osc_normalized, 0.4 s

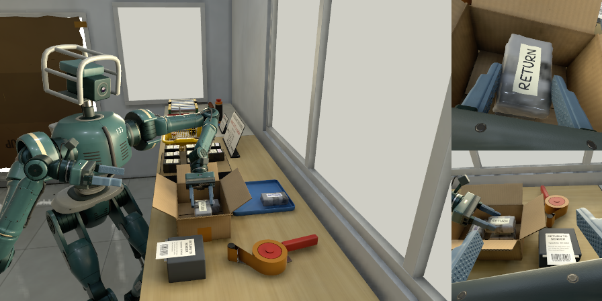R 395 -119 292, 59 77 -24, 80 -57 17, 110. L 459 156 98, 62 -56 -55, -67 -74 -1, 57. Base. Camera 1164 -539 690, -60 71 -36, 76 64 -1

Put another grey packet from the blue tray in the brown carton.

[0.000, 0.000, 0.000, 0.000, 0.000, 0.000, -1.00, -0.010, -0.009, -0.124, -0.003, -0.009, -0.002, 0.00, 0.000, 0.000, 0.000]
